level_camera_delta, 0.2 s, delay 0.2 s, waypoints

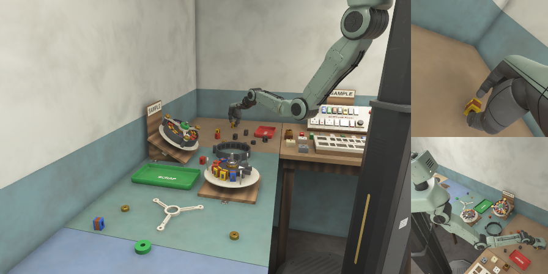R 171 474 1690, -11 97 21, -47 -23 85, 20, tips 19 29 149, 20 83 151, 8 53 90, -13 48 80. Base. Camera 512, 0 32 95, 100 0 0

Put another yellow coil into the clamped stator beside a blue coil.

R500500500500500499491t500505500i501492500m500500500r500500500 B500500500
